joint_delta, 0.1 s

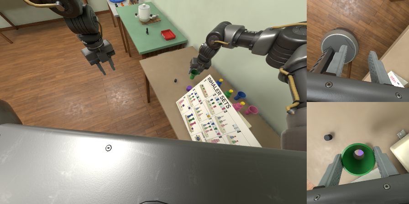R joints 93 23 -112 73 -63 -1 -38, 662 -233 1006, 22 0 -98, 0 -100 0, 56. L joints 122 36 -117 118 -72 20 34, 471 261 1171, 0 0 -100, 71 -71 0, 40. Torso joints 862. Camera 115 6 1539, 47 4 -88, 9 -100 0

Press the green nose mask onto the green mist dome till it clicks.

R533579503575482501490490 L500500500500499500501500
